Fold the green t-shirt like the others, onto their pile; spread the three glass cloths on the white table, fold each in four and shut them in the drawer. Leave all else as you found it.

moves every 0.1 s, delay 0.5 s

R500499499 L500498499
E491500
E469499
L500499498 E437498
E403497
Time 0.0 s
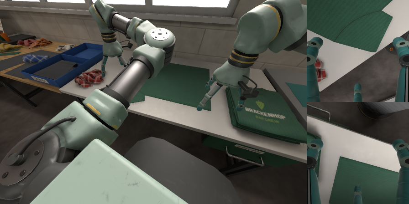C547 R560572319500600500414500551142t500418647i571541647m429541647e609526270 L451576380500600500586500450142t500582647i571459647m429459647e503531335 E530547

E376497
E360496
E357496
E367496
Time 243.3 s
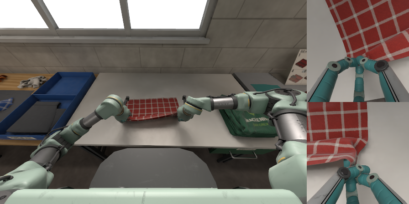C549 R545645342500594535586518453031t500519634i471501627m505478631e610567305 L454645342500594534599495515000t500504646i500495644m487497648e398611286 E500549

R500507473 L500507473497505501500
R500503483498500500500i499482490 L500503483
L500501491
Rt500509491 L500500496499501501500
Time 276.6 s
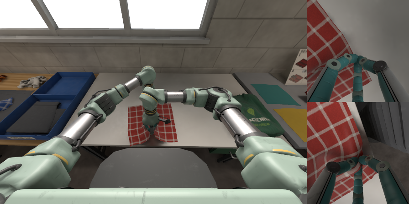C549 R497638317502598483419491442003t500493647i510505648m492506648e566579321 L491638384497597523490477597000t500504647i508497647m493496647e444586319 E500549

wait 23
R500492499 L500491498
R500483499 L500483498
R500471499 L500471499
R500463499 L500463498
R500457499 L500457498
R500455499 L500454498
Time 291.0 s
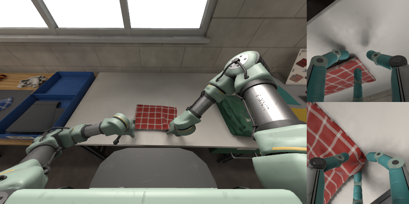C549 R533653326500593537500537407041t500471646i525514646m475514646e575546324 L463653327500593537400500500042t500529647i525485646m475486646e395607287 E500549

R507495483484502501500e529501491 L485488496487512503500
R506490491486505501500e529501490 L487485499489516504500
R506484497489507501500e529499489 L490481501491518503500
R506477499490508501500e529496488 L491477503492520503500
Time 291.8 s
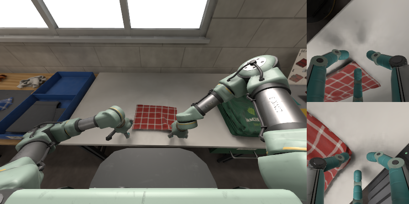C549 R535652319501598518497518402041t500471646i525514646m475514646e585547321 L457650324501598522401497516042t500529647i525485646m475485646e391600289 E500549

R506476501494509501500 L498478509494521502500
R505480501496510500500 L499481510496521502500
R504483502498510500500 L500484512497521502500
R504484503500511500500 L500485514498521501500
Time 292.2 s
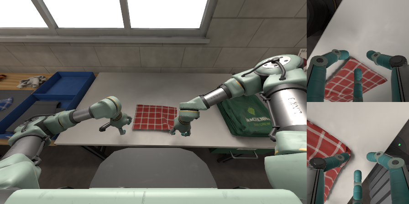C549 R538643319501600507488507401041t500471646i525514646m475514646e594545317 L454642326501599514408496538042t500529647i525485646m475485646e389593293 E500549

R505485504500511500500 L500486517498521501500
R505485505500511500500 L500486519498522501500
R504486506500511500500 L501487522497522501500e513498511
R504486507500510500500 L501487524497522501500e515498512
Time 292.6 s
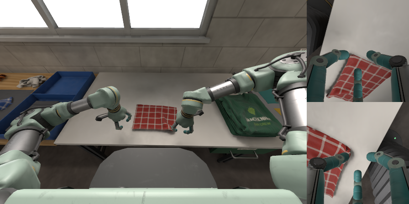C549 R539636319500600500478500402041t500471646i525514646m475514646e599541313 L453635329501600507419496559042t500529647i525485646m475485646e389586297 E500549

R504486507500511500500 L500487525497521501500e516498512
R504486508500511500500 L500487526498521501500
R503488507500509500500 L500489523499518501500
R503490506500507500500 L500491519499515500500
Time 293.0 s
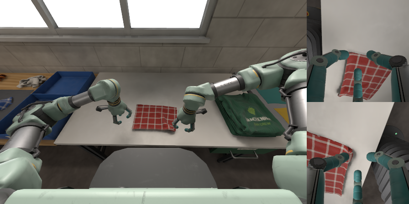C549 R541631321500600500466500406041t500471646i525514646m475514646e601538312 L453631335501600504435497576042t500529647i525485646m475485646e391583300 E500549

R502493503500505500500 L500494512499510500500
L500496506
hold
hold
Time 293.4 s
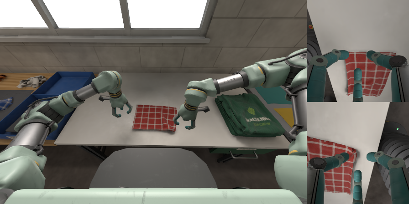C549 R542627323500600500455500411041t500471646i525514646m475514646e603537310 L453627343500600500455500590042t500529647i525485646m475485646e395583304 E500549

R500499499
hold
R498500499t500497500i503502500m497502500 L502499501t500503500i503499500m497499500
R493501499500502500500 L508501506501502500500
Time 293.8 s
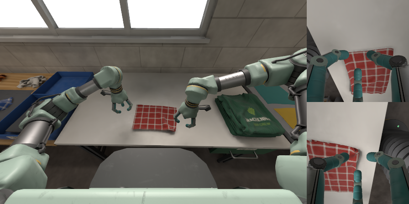C549 R542626325500600500450500413041t500471646i525514646m475514646e604535309 L453626347500600499466501594042t500529647i525485646m475485646e398582306 E500549

R487503500500505500500t500497500 L517503512500503500500t500503500i502499500
R479506501500508500500 L527506520500506500500
R473508501500511500500 L535507526500507500500
R469509502501512500500 L540508529501509500500
R468510502501513500500 L541509530501509500500e555512518
R468510501501513500500 L542509530501509500500e558512515
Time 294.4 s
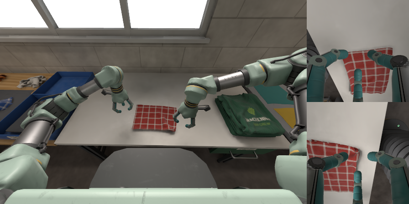C549 R541626325500600500449500414047t500469646i527516647m473516646e603536310 L455626349500600500467500594047t500531647i527485646m473485646e399582307 E500549

R468510500500514500500 L541510530501510500500
R468510501500515500500 L541510529501511500500
R467511501500516500500 L541511529501511500500
R467513501500518500500 L542512527501512500500
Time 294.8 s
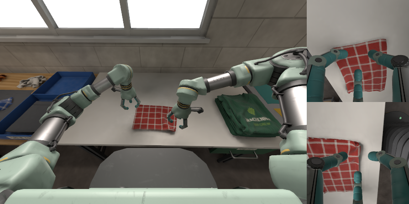C549 R533629326500600500439500421048t500468646i528516647m472516646e597539314 L466629357500600499475501597048t500532647i528484646m472484646e411584312 E500549

R467514501500519500500e468517511 L541513524501513500500
R469515500500520500500 L538515517501514500500
R469518500501517501500 L536518510501512500500
R468523499501512501500 L536523504502508500500
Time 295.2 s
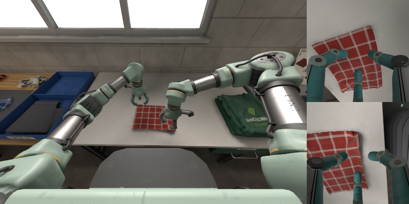C549 R523632326500600500427500431048t500468646i528516647m472516646e587543319 L479633367500600499486501599048t500532647i528484646m472484646e429587317 E500549

R469526499 L535525501
R475526499500502500500 L528525499
R483522499 L518520499501501500500
R491513499 L509512498
